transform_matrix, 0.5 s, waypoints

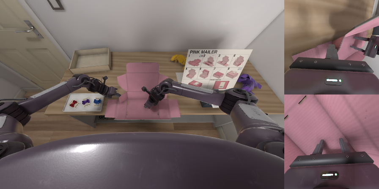R 437 -41 861, 15 24 -96, 84 -55 0, 52. L 481 167 901, 9 -61 -79, -18 -79 59, 0. Base. Head 0 60. Camera 119 2 1553, 50 0 -87, 0 -100 0
right matrix: 0.525 0.837 0.154 0.437 0.804 -0.547 0.235 -0.041 0.281 0.000 -0.960 0.861; gripper: 0.052
left matrix: 0.978 -0.185 0.092 0.481 -0.091 -0.787 -0.611 0.167 0.185 0.589 -0.787 0.901; gripper: 0.000
base: 0.000 0.000 0.000
head: 0.001 1.047

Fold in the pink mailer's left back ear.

right matrix: 0.518 0.842 0.151 0.435 0.808 -0.540 0.236 -0.043 0.280 0.000 -0.960 0.848
left matrix: 0.957 -0.181 0.227 0.469 -0.038 -0.853 -0.520 0.099 0.287 0.489 -0.823 0.908
base: 0.000 -0.001 0.000
